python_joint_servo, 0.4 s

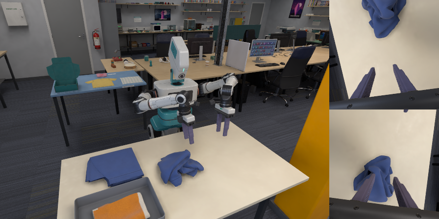R joints 104 24 -76 67 -85 101 -47, 574 -130 978, 13 15 -98, 99 3 14, 55. L joints 124 15 -113 65 -58 85 135, 568 93 977, 14 -6 -99, -99 -3 -13, 55. Torso joints 216. Base. Camera 1383 -565 1635, -84 30 -46, 33 94 1
right.servo_j([1.808, 0.419, -1.324, 1.169, -1.489, 1.769, -0.816])
right.gripper.move(0.055)
left.servo_j([2.160, 0.265, -1.965, 1.128, -1.020, 1.492, 2.364])
left.gripper.move(0.055)
torso.move(0.216)
base.move(0.000, 0.000, 0.000)

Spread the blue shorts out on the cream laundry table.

right.servo_j([1.809, 0.414, -1.326, 1.163, -1.490, 1.770, -0.818])
left.servo_j([2.160, 0.272, -1.965, 1.135, -1.021, 1.488, 2.364])
base.move(0.006, 0.000, -0.101)
